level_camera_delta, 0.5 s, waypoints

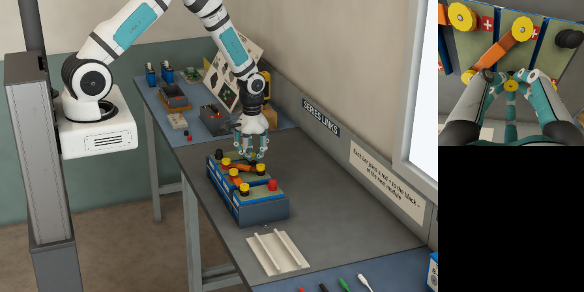R 81 888 1734, 0 100 0, 46 0 89, 21, tips 0 -18 146, 18 -5 146, 11 15 147, -11 15 146, -18 -7 147. Base. Camera 1858, -1 44 90, 100 3 0

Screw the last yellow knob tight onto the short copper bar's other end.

R500499500501622501485t500513493i482505490m486485488r511485490l519508488 B500500500
